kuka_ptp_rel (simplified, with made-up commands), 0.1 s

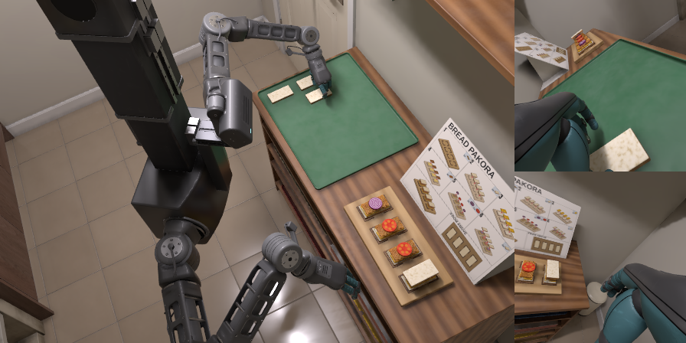R joints 91 68 -59 128 -102 95 -124, 451 -251 1134, 0 0 -100, 100 0 0, 96, tips 15 -12 123, 21 106 124, 4 106 125, -13 107 122. L joints 73 114 -98 94 136 -61 -93, 281 609 844, 0 1 -100, -59 81 1, 40, tips 15 -9 116, 15 -85 117, 6 -44 74, -10 -40 66. Torso joints 282. Base. Camera 541 -691 2404, -23 49 -84, 97 21 -14

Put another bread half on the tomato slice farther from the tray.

L: PTP_REL {A1 0.02, A2 -0.18, A3 -0.39, A4 -0.24, A5 0.17, A6 0.22, A7 -0.36}
L: GRIP(39.5)
